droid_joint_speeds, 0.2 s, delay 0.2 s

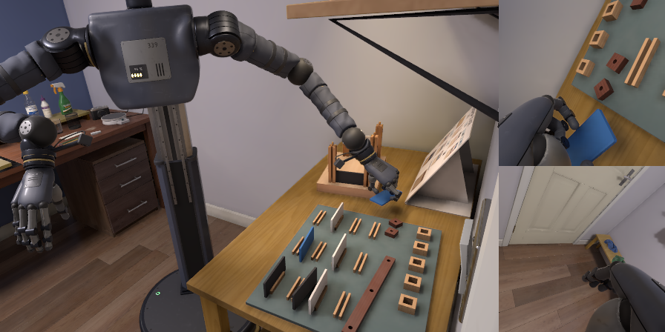R joints 55 58 -79 123 30 -71 73, 484 -207 252, 0 0 -100, 100 0 0, 96, tips 15 -12 123, 21 106 124, 4 106 125, -13 107 122, -28 104 102. L joints -44 52 16 78 21 -23 37, 236 690 53, -13 24 -96, -87 -49 0, 27, tips 16 -19 107, 16 -76 108, 6 -44 65, -10 -43 57, -21 -41 52. Torso joints 852. Base. Camera 1176 178 664, -90 7 -42, 12 99 -9

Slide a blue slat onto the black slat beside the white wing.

[0.00, -0.01, 0.00, -0.01, 0.00, 0.00, 0.00, 0.00, 0.000, 0.000, 0.000, 0.000, 0.000, 0.000, 0.000, 0.000, 0.000, 0.000, 0.000, 0.000, 0.000, 0.000, 0.000, 0.14, -0.75, 0.29, 0.75, -0.94, -0.60, 0.25, 0.88, 0.000, 0.000, 0.000, 0.000, 0.000, 0.000, 0.000, 0.000, 0.000, 0.000, 0.000, 0.000, 0.000, 0.000, 0.000, 0.000, 0.000, 0.000, 0.00]
